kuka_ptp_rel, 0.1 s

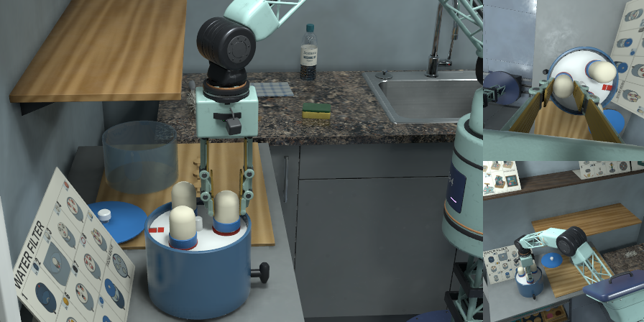R joints -31 43 81 0 56 -60, 797 460 212, 0 0 -100, 100 2 0, 51. Torso joints 216. Camera 837 1749 946, -5 -89 -45, -100 5 0

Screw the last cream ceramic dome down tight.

PTP_REL {A1 0.00, A2 0.01, A3 -0.02, A4 0.00, A5 0.04, A6 8.65}
GRIP(39.2)
